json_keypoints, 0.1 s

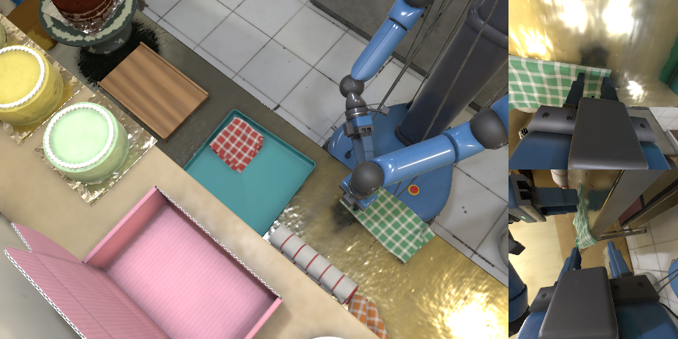R 342 -44 832, 58 76 -30, -5 -33 -94, 51. L 475 14 843, 0 0 -100, -14 -99 0, 34. Base. Camera 864 76 2078, -20 -26 -94, -68 73 -5
{"right": {"points": [273.0, -135.5, 867.4, 344.1, -32.6, 865.1, 340.5, -55.9, 798.3]}, "left": {"points": [475.2, 13.6, 963.0, 471.4, -12.4, 842.9, 478.8, 40.6, 843.1]}, "base": [0.0, 0.0, 0.000]}

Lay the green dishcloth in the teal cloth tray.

{"right": {"points": [273.1, -135.6, 867.3, 344.2, -32.7, 865.0, 340.6, -56.0, 798.2]}, "left": {"points": [475.5, 13.4, 957.7, 471.5, -12.4, 837.6, 478.9, 40.6, 837.9]}}
